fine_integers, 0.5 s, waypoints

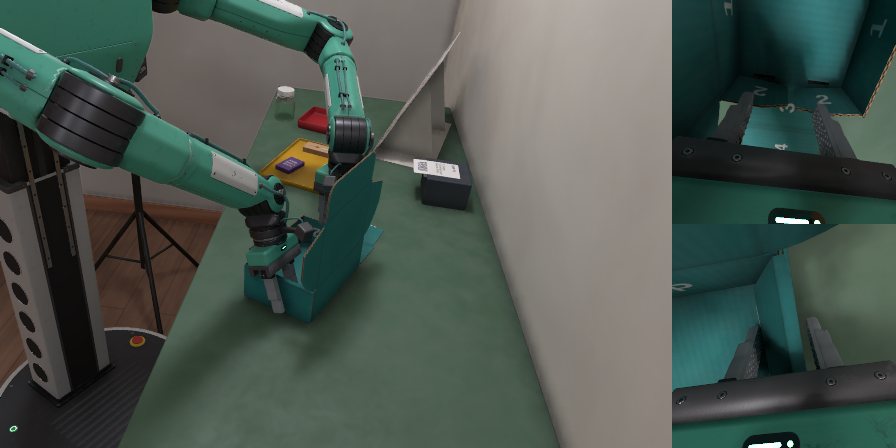R 583 56 29, 40 -7 -91, 9 -99 12, 47. L 556 272 86, 1 0 -100, -100 -5 -1, 63. Base. Camera 1031 -611 731, -40 74 -54, 84 53 11
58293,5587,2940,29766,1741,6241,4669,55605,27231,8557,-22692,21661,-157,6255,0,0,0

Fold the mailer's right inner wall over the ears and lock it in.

58437,5366,2861,29782,1695,6210,727,55527,27387,7706,-22761,21675,-8,6278,-1,4,1
